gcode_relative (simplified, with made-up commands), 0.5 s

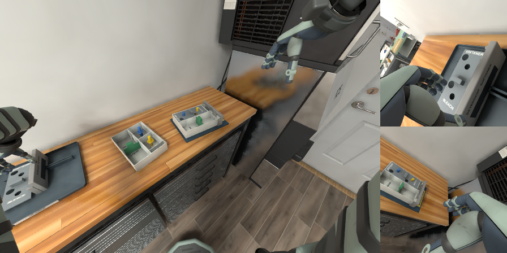R 446 -285 1457, 0 1 -100, 100 0 0, 81, tips 13 -10 103, 18 89 104, 3 90 105, -11 90 102. L 471 578 1151, 2 -3 -100, 21 -98 3, 56, tips 12 -5 104, 18 -74 105, 3 -74 105, -10 -75 102. Base. Head -8 43. Camera 137 -11 1580, 72 -10 -68, -14 -99 0

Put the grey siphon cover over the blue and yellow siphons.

T1 G91 G1 X0.3 Y1.0 Z0.1
T2 G91 G1 X-20.9 Y77.3 Z-22.2 A1.3 B1.2 C17.9 S56.6
